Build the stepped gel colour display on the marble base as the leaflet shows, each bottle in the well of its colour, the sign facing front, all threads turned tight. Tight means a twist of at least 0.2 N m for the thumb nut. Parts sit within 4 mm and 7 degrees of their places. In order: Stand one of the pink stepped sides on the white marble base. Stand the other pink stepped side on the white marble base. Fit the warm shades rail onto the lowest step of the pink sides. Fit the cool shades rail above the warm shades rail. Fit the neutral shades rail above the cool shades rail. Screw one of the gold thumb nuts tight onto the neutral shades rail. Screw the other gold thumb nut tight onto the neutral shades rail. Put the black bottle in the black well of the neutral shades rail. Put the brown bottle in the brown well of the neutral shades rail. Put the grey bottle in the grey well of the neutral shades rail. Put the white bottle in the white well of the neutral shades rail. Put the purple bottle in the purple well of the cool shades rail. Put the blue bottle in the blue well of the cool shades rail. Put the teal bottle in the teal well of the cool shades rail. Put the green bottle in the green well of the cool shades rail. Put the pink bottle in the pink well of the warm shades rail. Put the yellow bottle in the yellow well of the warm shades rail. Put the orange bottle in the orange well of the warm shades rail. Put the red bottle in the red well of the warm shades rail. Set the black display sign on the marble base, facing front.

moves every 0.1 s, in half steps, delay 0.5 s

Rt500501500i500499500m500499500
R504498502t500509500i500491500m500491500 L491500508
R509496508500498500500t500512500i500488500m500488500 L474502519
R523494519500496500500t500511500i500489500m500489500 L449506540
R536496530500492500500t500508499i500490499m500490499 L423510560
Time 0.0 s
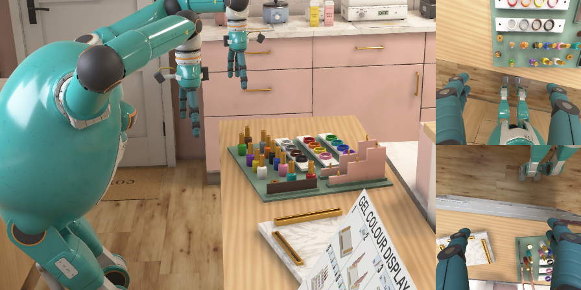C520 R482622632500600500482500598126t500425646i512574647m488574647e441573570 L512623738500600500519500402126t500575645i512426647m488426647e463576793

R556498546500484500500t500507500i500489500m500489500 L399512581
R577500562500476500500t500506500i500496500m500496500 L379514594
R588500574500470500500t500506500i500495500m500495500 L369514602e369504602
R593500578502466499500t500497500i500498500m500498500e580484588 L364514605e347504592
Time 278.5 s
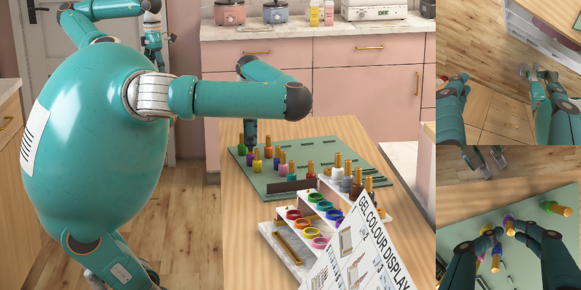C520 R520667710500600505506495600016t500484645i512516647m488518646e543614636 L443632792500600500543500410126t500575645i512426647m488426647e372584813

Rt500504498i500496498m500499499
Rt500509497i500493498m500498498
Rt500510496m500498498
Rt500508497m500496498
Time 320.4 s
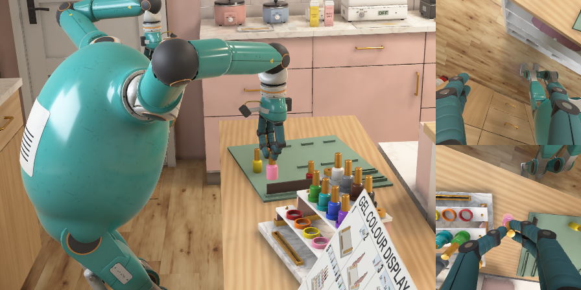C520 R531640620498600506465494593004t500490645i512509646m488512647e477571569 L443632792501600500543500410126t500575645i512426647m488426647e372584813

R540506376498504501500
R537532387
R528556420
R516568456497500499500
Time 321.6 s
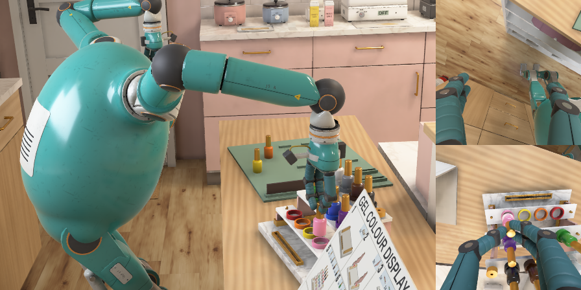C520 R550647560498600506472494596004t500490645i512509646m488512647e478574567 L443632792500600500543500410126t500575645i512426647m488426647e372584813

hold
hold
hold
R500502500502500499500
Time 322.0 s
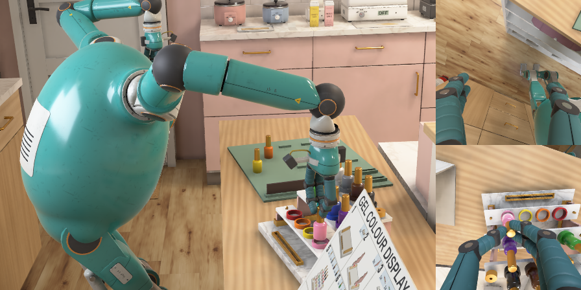C520 R550649560498600506472494596004t500490645i512509646m488512647e479574567 L443632792500600500543500410126t500575645i512426647m488426647e372584813

R499506498503500498500
R501510497
R501512497502500499500
R500512500
R500510500
R498510501
R500510500
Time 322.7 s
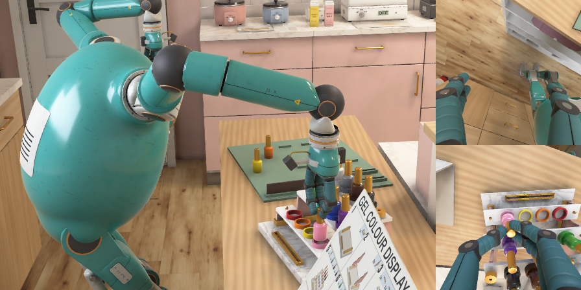C520 R550649560498600507472493596004t500490645i512509646m488512647e479574567 L443632792500600500543500410126t500575645i512426647m488426647e372584813

hold
Rm500490496
hold
hold
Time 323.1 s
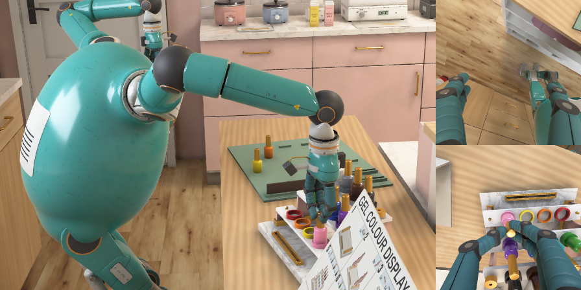C520 R550652560499600507472492596004t500490645i512509646m488512647e479574567 L443632792500600500543500410126t500575645i512426647m488426647e372584813

Rt500504498i500497499m500495498
R500502500t500501500i500499500m500500501
Rt500499500i500502500m500502500
R500500500t500497500i500503500m500503500
R500498500t500496500i500504500m500504500
R500496500t500491500i500509500m500508500
R500488500t500488500i500514500m500512499
R498478501t500490500i500511500m500508499
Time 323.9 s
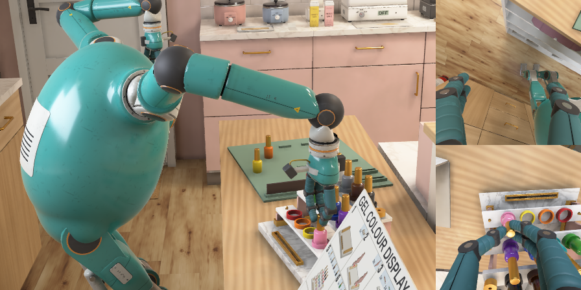C520 R550653560499600507472493596006t500489646i512510647m488513647e479574567 L443632792500600500543500410126t500575645i512426647m488426647e372584813

R496458509e485498497
R490446522
R475452558
R458468593
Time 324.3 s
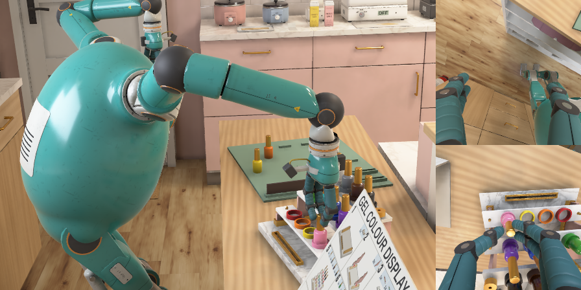C520 R550652560499600507472492596018t500482646i512516646m488519647e479574567 L443632792500600500543500410126t500575645i512426647m488426647e372584813

R450488614
R449504621
R455514622
R461516626
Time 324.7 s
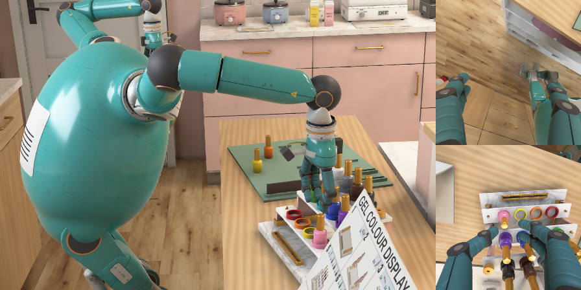C520 R548643563499600507472493596033t500474646i512525647m488525646e476573567 L443632792500600500543500410126t500575645i512426647m488426647e372584813

R466518630
R471518631501500502500e546510499
R478516632e569520500
R484516629e591528506
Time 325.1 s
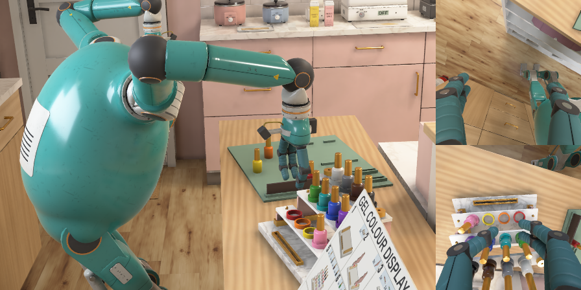C520 R538642588499600506472494596033t500474646i512525647m488525646e467569568 L443632792500600500543500410126t500575645i512426647m488426647e373584813

R488516629e610540511
R489516630500500500500
R489516630
R491516629
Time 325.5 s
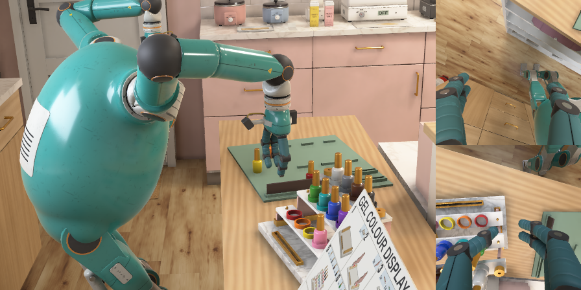C520 R531645615499600506472494596033t500474646i512525647m488525646e472569569 L443632792500600500543500410126t500575645i512426647m488426647e373584813

R489516630
R489514630e628576616
R489514630
R488516629
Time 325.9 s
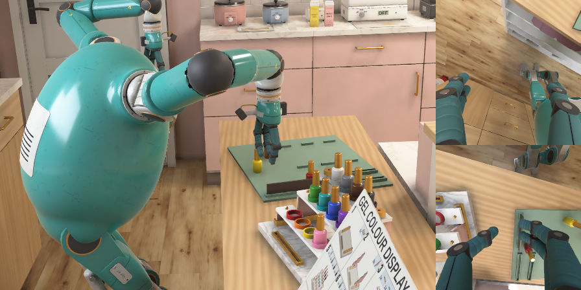C520 R529649644499600505472495596033t500474646i512525647m488525646e496578572 L443632792500600500543500410126t500575645i512426647m488426647e373584813

R489520614
R492520595
R494522559
R496522525
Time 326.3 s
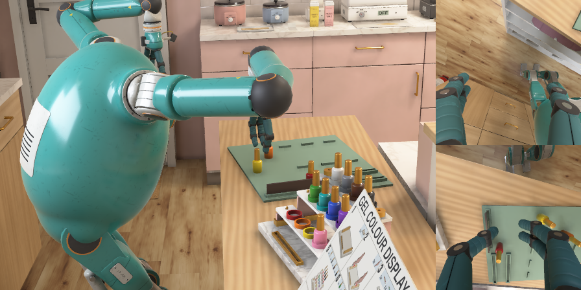C520 R527652672499600505472495596033t500474646i512525647m488525646e526596591 L443632792500600500543500410126t500575645i512426647m488426647e373584813

R499516507501500502500
hold
hold
hold
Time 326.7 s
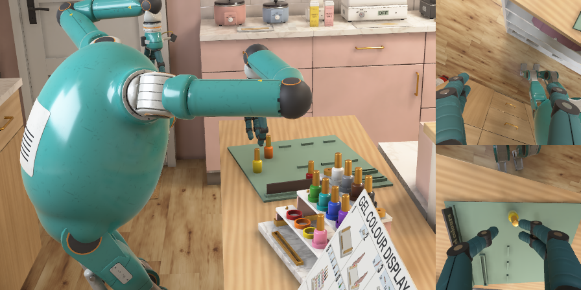C520 R524656695499600504472496596033t500474646i512525647m488525646e540606618 L443632792500600500543500410126t500575645i512426647m488426647e373584813

hold
R500506500t500506500i500495500m500495500
R500516500
R500528500i500495500
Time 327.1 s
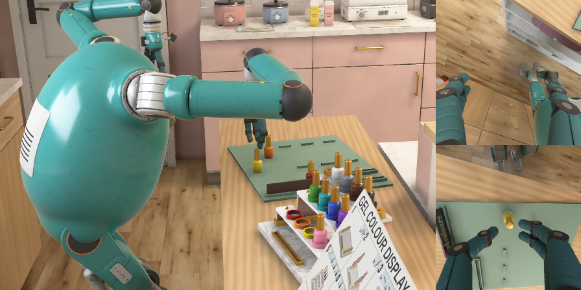C520 R524659696498600504472495596033t500474646i512525647m488525646e541609621 L443632792500600500543500410126t500575645i512426647m488426647e372584813

R501534502t500506500i500495500m500495500
R501530502t500505500i500495500m500495500
R500520500t500506500i500495500m500495500
R500510500t500506500i500495500m500495500
Rt500505500i500495500m500495500
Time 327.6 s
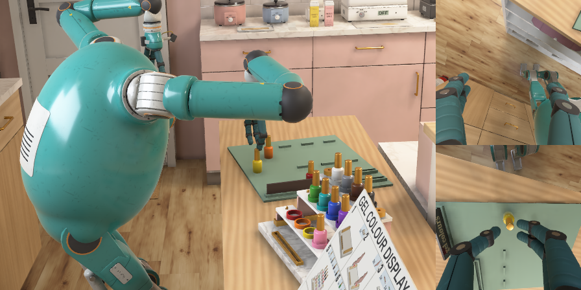C520 R524661696498600504472495596025t500479646i512521647m488521646e541609621 L443632792500600500543500410126t500575645i512426647m488426647e372584813

Rt500505500i500495500m500495500
Ri500495500m500495500
Rt500502499i500499499m500499499
Rt500505497i500497498m500497498
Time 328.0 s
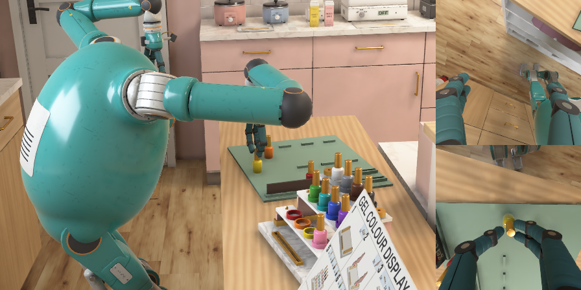C520 R525667696498600504472495596014t500485646i512516647m488516646e541613621 L443632792500600500543500410126t500575645i512426647m488426647e372584813

Rt500509495i500495497m500494497
Rt500511495i500493497m500492497
Rt500509496
hold
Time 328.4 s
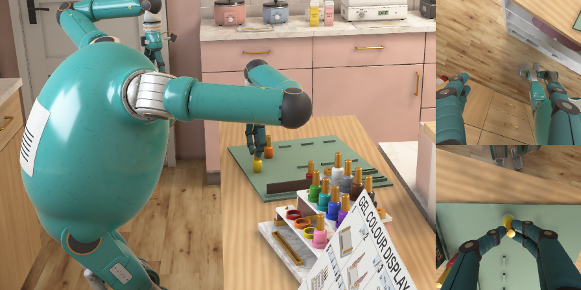C520 R525667697498600504472495596007t500488646i512512647m488513647e541613621 L443632792500600500543500410126t500575645i512426647m488426647e372584813

R500498500
R500488500
R501472497
R503452489
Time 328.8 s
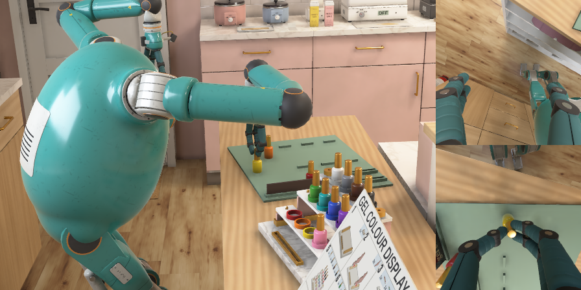C520 R525667696498600504472495596005t500490645i512512646m488513646e541613621 L443632792500600500543500410126t500575645i512426647m488426647e372584813

R507438473499500498500e495454471
R515440434499502498500
R523452399500506500500
R529470378501512502500
R531486369501518502500
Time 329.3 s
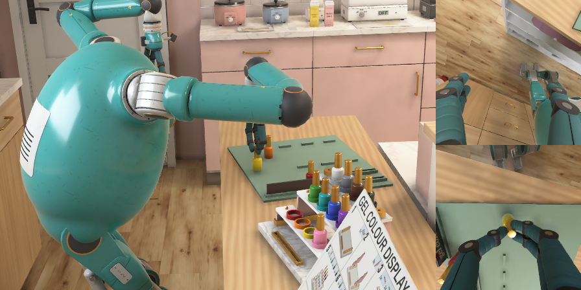C520 R525664696498600505472495596004t500490645i512511646m488512646e541612621 L443632792500600500543500410126t500575645i512426647m488426647e372584813

R530496368498522501500
R529498369498522501500
R531500369501522502500
R531504372500518500500
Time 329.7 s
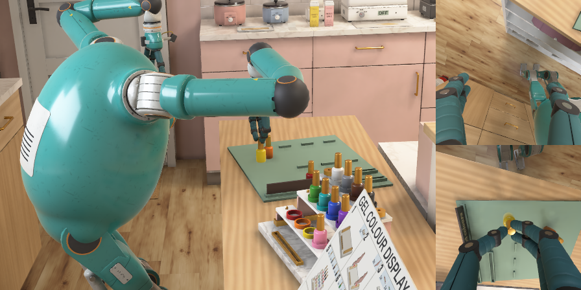C520 R528652683499600505474495596003t500491645i512511646m488511646e536602606 L443632792500600500543500410126t500575645i512426647m488426647e372584813

R527518386500512500500
R522530409e440466484
R515534445
R508530477
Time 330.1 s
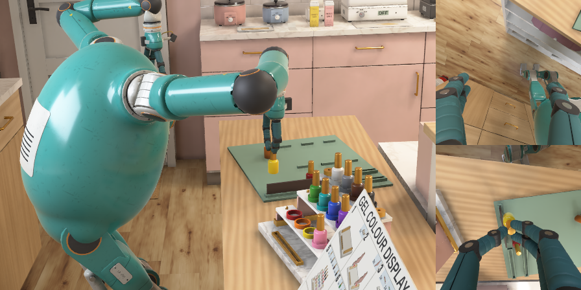C520 R534650655499600506488494599003t500491645i512511646m488511646e514589580 L443632792501600500543500410126t500575645i512426647m488426647e372584813

R501518493
hold
hold
hold
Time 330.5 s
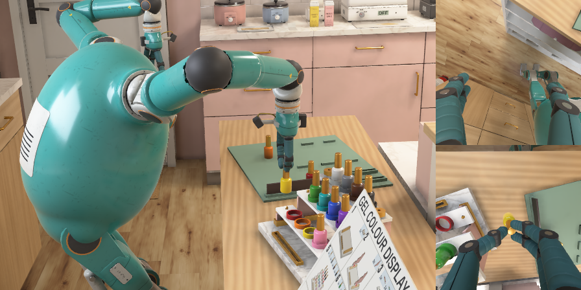C520 R540654630499600507498493600003t500491645i512511646m488511646e494576572 L443632792501600500543500410126t500575645i512426647m488426647e372584813

hold
B499505500
B497513500
B494521500
